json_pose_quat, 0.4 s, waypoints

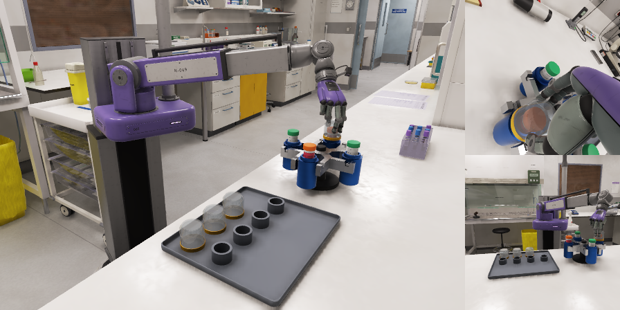R 624 425 153, -1 -1 -100, 90 -43 0, 45, tips 13 17 122, 24 77 123, 6 76 124, -8 29 64, -17 31 56. Base. Camera 1284 -375 454, -78 51 -37, 55 84 0
{"arm": {"position": [0.624, 0.425, 0.153], "rotation": [0.002, 0.846, 0.532, -0.007], "gripper": 0.045, "thumb": [0.013, 0.017, 0.122], "index": [0.024, 0.077, 0.123], "middle": [0.006, 0.076, 0.124], "ring": [-0.008, 0.029, 0.064], "little": [-0.017, 0.031, 0.056]}, "base": [0.000, 0.000, 0.000]}

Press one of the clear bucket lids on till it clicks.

{"arm": {"position": [0.623, 0.424, 0.137], "gripper": 0.030, "thumb": [0.018, 0.053, 0.110], "index": [0.022, 0.061, 0.120], "middle": [0.005, 0.053, 0.116], "ring": [-0.008, 0.029, 0.063], "little": [-0.016, 0.031, 0.058]}}
